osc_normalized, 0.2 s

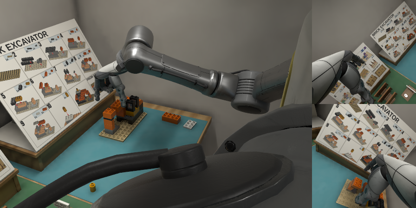R 716 -243 133, 1 1 -100, 98 18 1, 57, tips 10 0 134, 16 100 137, 7 47 80, -11 43 71. L 607 185 370, 0 0 -100, -100 0 0, 104, tips 9 10 133, 25 -112 135, 6 -113 135, -11 -113 131. Base. Camera 87 282 581, 55 -67 -50, -77 -63 0

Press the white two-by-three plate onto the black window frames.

[-0.070, -0.080, 0.010, 0.020, -0.004, -0.196, 0.11, 0.007, 0.046, -0.027, 0.000, -0.023, -0.002, 0.000, 0.000, 0.000, 0.000, 0.000, 0.000, 0.000, 0.000, 0.000, 0.000, 0.000, 0.000, -1.00, 0.000, 0.000, 0.000, 0.000, 0.000, 0.000, 0.000, 0.000, 0.000, 0.000, 0.000, 0.000, 0.000, 0.000, 0.000]
